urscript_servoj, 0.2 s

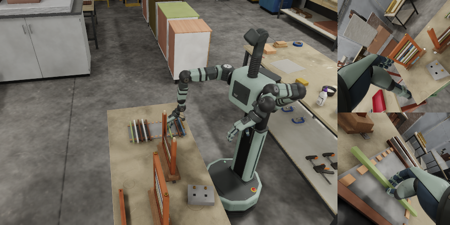R joints 93 23 -11 97 -13 42 -6, 440 -386 22, 3 -1 -100, 94 -33 3, 7, tips 12 29 104, 20 49 105, 5 49 105, -8 34 51. L joints 158 39 29 67 56 -48 -78, 539 381 576, 0 0 -100, -95 33 1, 81, tips 13 10 103, 18 -89 104, 3 -89 105, -11 -90 102. Torso joints 810. Base. Camera 1321 995 1422, -43 -67 -61, -85 53 2
servoj([1.6272, 0.4011, -0.1843, 1.6908, -0.2337, 0.7394, -0.1093]) # right
rq_move(232) # right
set_thumb([0.012, 0.029, 0.104]) # right
set_index([0.020, 0.049, 0.105]) # right
set_middle([0.005, 0.049, 0.105]) # right
set_ring([-0.008, 0.034, 0.051]) # right
servoj([2.7545, 0.6771, 0.5009, 1.1615, 0.9754, -0.8377, -1.3527]) # left
rq_move(0) # left
set_thumb([0.013, 0.010, 0.103]) # left
set_index([0.018, -0.089, 0.104]) # left
set_middle([0.003, -0.089, 0.105]) # left
set_ring([-0.011, -0.090, 0.102]) # left
set_torso([0.810])
set_base([0.000, 0.000, 0.0000])

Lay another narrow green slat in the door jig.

servoj([1.6652, 0.4003, -0.1997, 1.7267, -0.2391, 0.7396, -0.1173]) # right
rq_move(255) # right
set_thumb([0.013, 0.041, 0.100]) # right
set_index([0.019, 0.044, 0.103]) # right
set_middle([0.005, 0.043, 0.103]) # right
set_ring([-0.008, 0.034, 0.050]) # right
servoj([2.7555, 0.6783, 0.5008, 1.1627, 0.9756, -0.8370, -1.3529]) # left
set_base([0.000, 0.000, -0.0001])
